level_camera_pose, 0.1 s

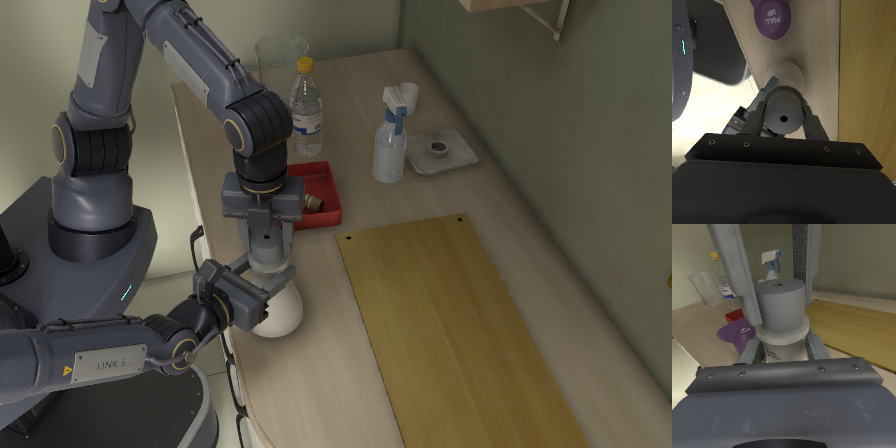R -86 798 699, 59 16 79, 80 0 -60, 53. L -91 744 693, 0 100 0, 100 0 -7, 50. Base. Camera 918, 1 71 70, 100 -2 0
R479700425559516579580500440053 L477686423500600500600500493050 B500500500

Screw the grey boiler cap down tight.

R479699425559516579580500440044 L477686423501600500586499448040
